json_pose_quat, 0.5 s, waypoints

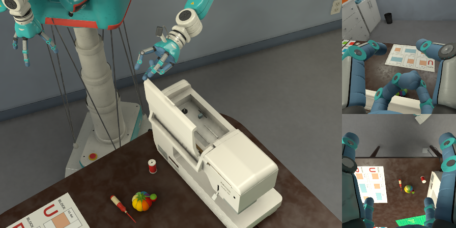R 419 8 482, 0 0 -100, 0 100 0, 126, tips 0 -73 123, 72 0 123, 0 72 123, -72 0 123. L 538 433 533, 85 -45 -28, -22 -78 58, 9, tips 0 40 123, 31 0 123, 0 17 79, -32 0 124. Camera 1532 758 1595, -62 -17 -77, -19 98 -6
{"right": {"position": [0.419, 0.008, 0.482], "rotation": [0.001, -0.002, -1.000, 0.000], "gripper": 0.126, "thumb": [0.000, -0.073, 0.123], "index": [0.072, 0.000, 0.123], "middle": [0.000, 0.072, 0.123], "ring": [-0.072, 0.000, 0.123]}, "left": {"position": [0.538, 0.433, 0.533], "rotation": [0.323, 0.798, 0.069, 0.505], "gripper": 0.009, "thumb": [0.000, 0.040, 0.123], "index": [0.031, 0.000, 0.123], "middle": [0.000, 0.017, 0.079], "ring": [-0.032, 0.000, 0.124]}}

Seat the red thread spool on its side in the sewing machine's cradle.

{"right": {"position": [0.419, 0.008, 0.483]}, "left": {"position": [0.543, 0.352, 0.493], "rotation": [0.242, 0.910, -0.005, 0.337], "ring": [-0.031, 0.000, 0.124]}}
